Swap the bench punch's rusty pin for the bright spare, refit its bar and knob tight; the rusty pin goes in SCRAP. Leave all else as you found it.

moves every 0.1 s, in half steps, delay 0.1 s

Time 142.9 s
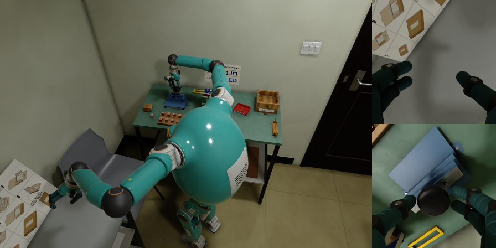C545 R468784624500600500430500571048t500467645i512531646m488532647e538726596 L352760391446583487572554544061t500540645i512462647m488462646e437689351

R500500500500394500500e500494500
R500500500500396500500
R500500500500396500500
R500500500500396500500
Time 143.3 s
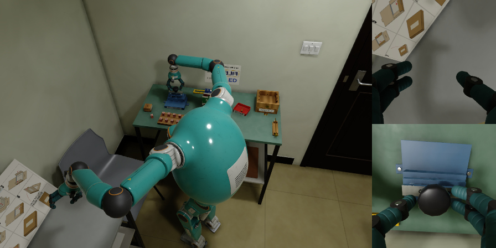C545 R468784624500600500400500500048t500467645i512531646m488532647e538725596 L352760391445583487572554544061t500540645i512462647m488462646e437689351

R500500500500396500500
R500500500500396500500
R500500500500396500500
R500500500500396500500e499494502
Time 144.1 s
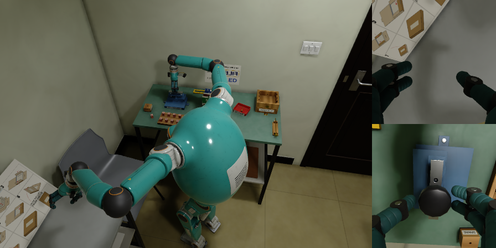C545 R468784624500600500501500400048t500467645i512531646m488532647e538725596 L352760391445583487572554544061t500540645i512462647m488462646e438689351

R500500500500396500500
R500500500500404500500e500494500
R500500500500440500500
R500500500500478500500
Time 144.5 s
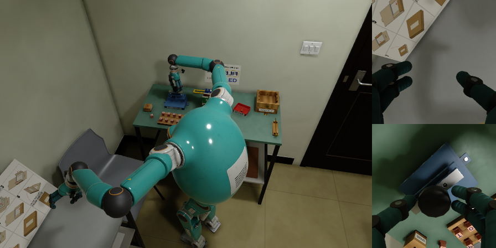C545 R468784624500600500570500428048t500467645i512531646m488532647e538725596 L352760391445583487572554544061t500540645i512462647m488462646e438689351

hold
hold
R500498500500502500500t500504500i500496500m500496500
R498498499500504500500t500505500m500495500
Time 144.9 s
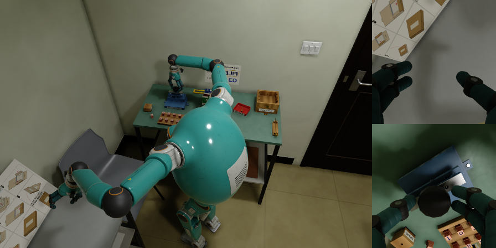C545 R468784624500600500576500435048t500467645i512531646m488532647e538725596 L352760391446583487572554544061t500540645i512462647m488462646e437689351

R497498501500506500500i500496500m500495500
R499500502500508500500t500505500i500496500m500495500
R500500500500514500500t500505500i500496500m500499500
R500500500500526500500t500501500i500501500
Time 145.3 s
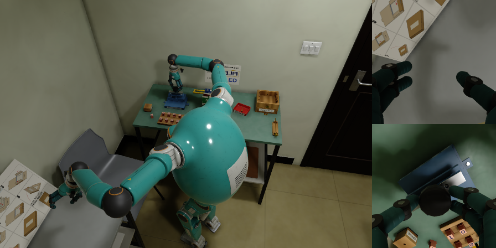C545 R468784624500600500574500432039t500472645i512528646m488528647e538725596 L352760391446583487572554544061t500540645i512462647m488462646e438689351

R500502500500556500500t500509498i500494499m500491498
R500502500500584500500t500519493i500486496m500483495
R500500500500596500500t500527489i500479494m500478493
R500500500500600500500
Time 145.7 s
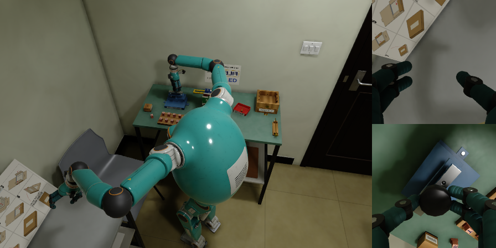C545 R468784624500600500541500409036t500473645i512526646m488526647e538725596 L352760391445583487572554544061t500540645i512462647m488462646e438689351

R500500500500600500500t500526489i500480494m500478493e500496500
R500500500500600500500
R500500500500600500500
R498500499502602501500
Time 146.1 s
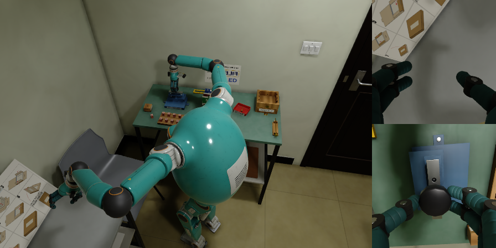C545 R468784624500600500477500403034t500474645i512526646m488526646e537725596 L352760391445583487572554544061t500540645i512462647m488462646e438689351

R498500499502602501500
R497500501500600500500e500496500
R497500501500600500500
R497500501502600501500
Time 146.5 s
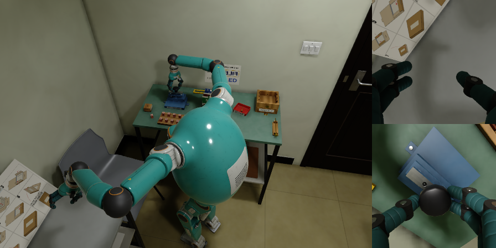C545 R468784624500600500412500453034t500474645i512526646m488526646e538726596 L353760391445583487572554544061t500540645i512462647m488462646e438689351

R497500501502600501500
R497500501500600500500
R497500503500600500500
R497500503502600501500e498496499
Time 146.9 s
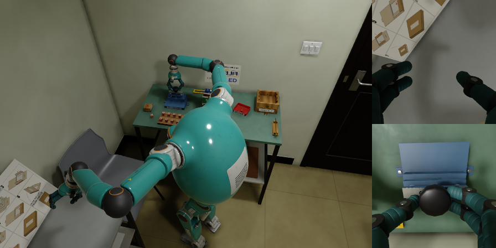C545 R468784624500600500402500517034t500474645i512525646m488525646e538726596 L353760391445583487572554544061t500540645i512462647m488462646e438689351

R498500504502594501500
R498500504500586500500
R498500504500576500500
R498500504502568501500
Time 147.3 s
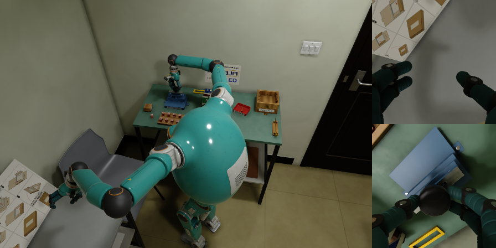C545 R468784624500600500444500583034t500473645i512525646m488525646e538726596 L352760391445583487572554544061t500540645i512462647m488462646e437689351

R498500504502558501500
R498500504500548500500
R498500504500528500500
hold
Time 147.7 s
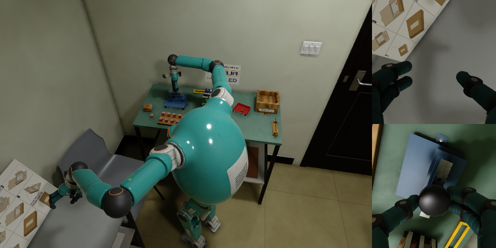C545 R468784624500600500480500598034t500473645i512525646m488525646e538726596 L352760391445583487572554544061t500540645i512462647m488462646e437689351

hold
R498500504500516500500
R498500504500536500500
R498500504502562501500e500494500
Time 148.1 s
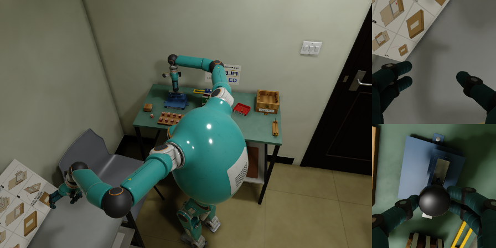C545 R468784624500600499492501600034t500473645i512525646m488525646e538727596 L352760391445583487572554544061t500540645i512462647m488462646e437689351

R498500504502582501500
R500500504500576500500
R500500504500558500500
R500500504500546500500
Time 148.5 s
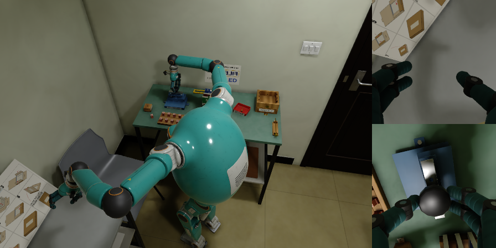C545 R468784624500600500536500593034t500473645i512525646m488525646e538726596 L352760391445583487572554544061t500540645i512462647m488462646e437689351

R501502503501542498500
R502502501501536498500
R502502501500530500500
R502502501500520500500
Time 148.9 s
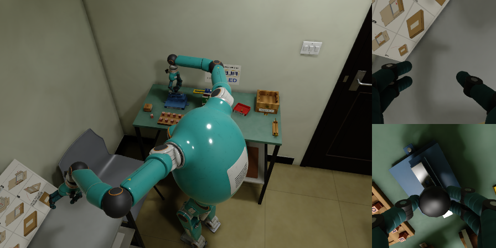C545 R468784624500600500566500575034t500474645i512524646m488526647e537727596 L352760391446583487572554544061t500540645i512462647m488462646e437689351

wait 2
Rt500520493i500487496m500483495
Rt500507498i500496499m500494499
Rt500499500i500501500m500501500
R504502500500502500500t500498500i500502500m500502500
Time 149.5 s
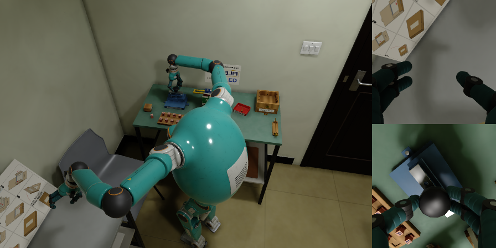C545 R468784624500600500571500571034t500473645i512524646m488526647e537727596 L352760391446583487572554544061t500540645i512462647m488462646e437689351

Rt500497500i500503500m500503500
R502498501t500497500i500504500m500504500
R500478500t500489500i500513500m500510500
R501456498504502502500t500488500i500511500
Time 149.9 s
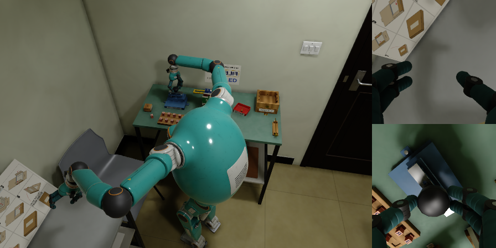C545 R468784624500600500571500570042t500469645i512527646m488529647e538727596 L352760391446583487572554544061t500540645i512462647m488462646e437689351

R511444489510502506500t500493500
R522444483517500511500
R532450479523500514500
R536460476526500515500t500501501e582450484
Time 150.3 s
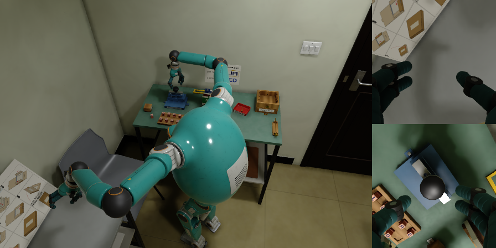C545 R470775623496600505572499569060t500460645i512537646m488537647e545721596 L352760391445583487572554544061t500540645i512462647m488462646e437689351

R534462475527500518500
R535464473526500517500
R534462475526500517500
R531466476526498517500
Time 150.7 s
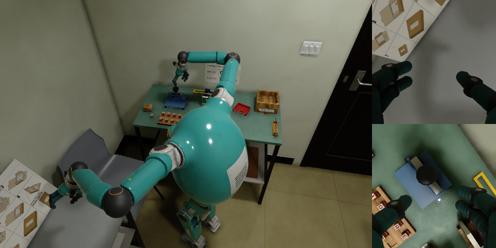C545 R477766618484595525573494568060t500460646i512537646m488538647e562710591 L352760391446583487572554544061t500540645i512462647m488462646e438689351

R525472480521498513500
R518482483513500510500
R507492492
R503498499
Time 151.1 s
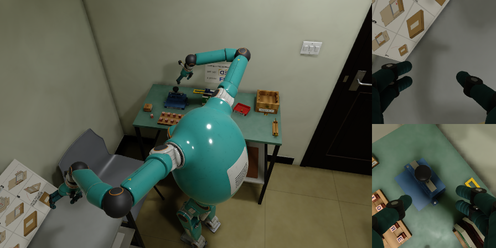C545 R484759614474587542574490567060t500461646i512537646m488538647e573699584 L352760391445583487572554544061t500540645i512462647m488462646e438689351

hold
hold
hold
hold
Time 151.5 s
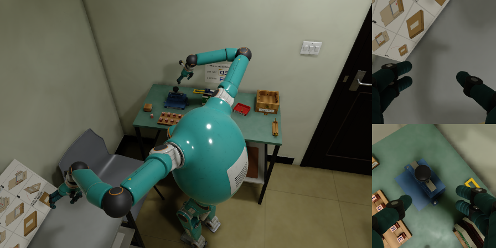C545 R484758613473587542574490567060t500461646i512537646m488538647e574699583 L352760391446583487572554544061t500540645i512462647m488462646e438689351

hold
hold
hold
hold
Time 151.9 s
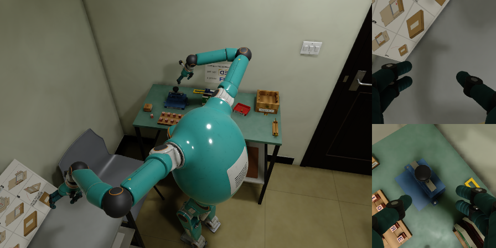C545 R484758613473587542574490567060t500461646i512537646m488538647e574699583 L352760391445583487572554544061t500540645i512462647m488462646e438689351

hold
hold
hold
hold
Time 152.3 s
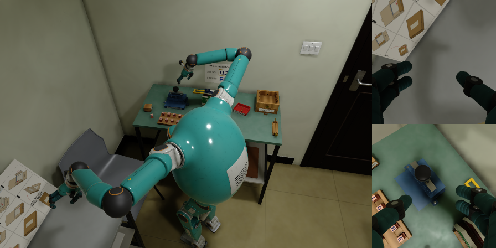C545 R484758613473587542574490567060t500461646i512537646m488538647e574699583 L352760391445583487572554544061t500540645i512462647m488462646e438689351

done
